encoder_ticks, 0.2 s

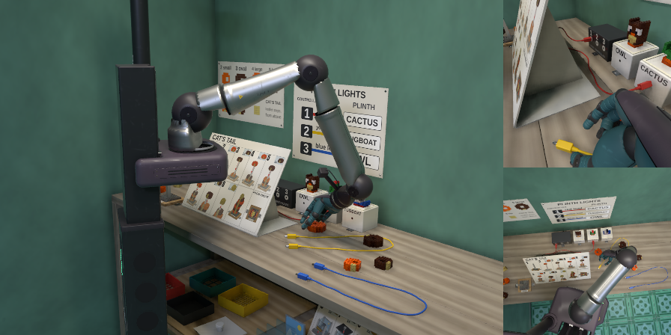R joints 22 71 -2 84 -142 -72 70, 402 -42 53, -60 20 -78, 31 95 0, 21, tips 15 21 125, 15 71 126, 6 43 74, -10 40 67, -22 39 60. Torso joints 792. Base. Camera -212 -1426 602, 29 93 -24, 95 -30 0
2301,2855,2023,3002,427,1227,2846,21,15,21,125,15,71,126,6,43,74,-10,40,67,-22,39,60,792,0,0,2048

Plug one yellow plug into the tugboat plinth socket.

2306,2884,2024,3025,442,1270,2813,14,15,26,125,15,65,126,6,43,75,-10,40,67,-21,38,59,792,0,0,2048
